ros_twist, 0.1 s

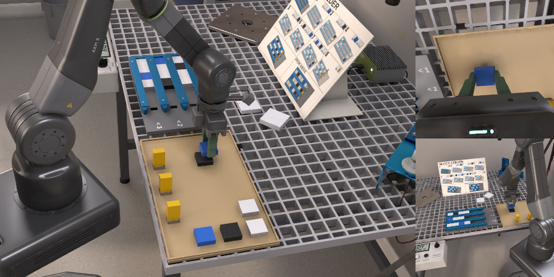R 433 -128 911, -1 -1 -100, -44 -90 1, 39. Camera -273 -863 1771, 53 56 -63, 76 -65 6

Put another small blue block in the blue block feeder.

twist: {linear: {x: 0.122, y: 0.189, z: -0.001}, angular: {x: 0.00, y: 0.00, z: 0.00}}
gripper: {position: 0.000}
